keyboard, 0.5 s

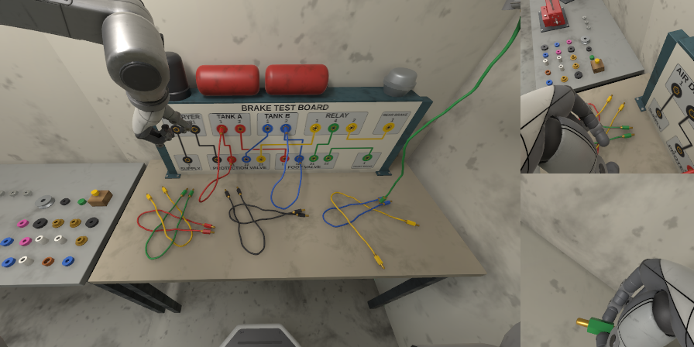R 457 53 455, -11 6 99, 99 5 10, 3, tips 17 36 123, 20 62 123, 7 49 67, -12 47 60. L -207 302 417, 35 83 44, 92 -39 1, 10, tips 17 -32 123, 18 -70 124, 7 -47 80, -11 -43 71. Base. Head -1 47. Camera 704, 0 73 68, 100 0 0

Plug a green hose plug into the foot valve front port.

R> a10 f2 s3 x3
